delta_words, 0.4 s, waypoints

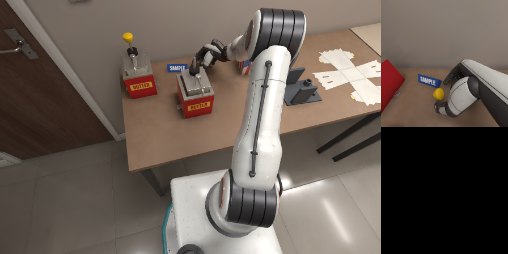R 23 707 761, -63 76 -15, -13 9 99, 40, tips 21 24 177, 21 108 178, 9 62 106, -14 57 94, -31 56 85. Base. Head -10 60. Camera 1548, 0 87 50, 100 0 0

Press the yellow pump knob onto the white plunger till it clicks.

R left 12 down 13 near 3 tipaway 0 close 11t500507500i500491500m500500500r500500500l501500500 B500500500
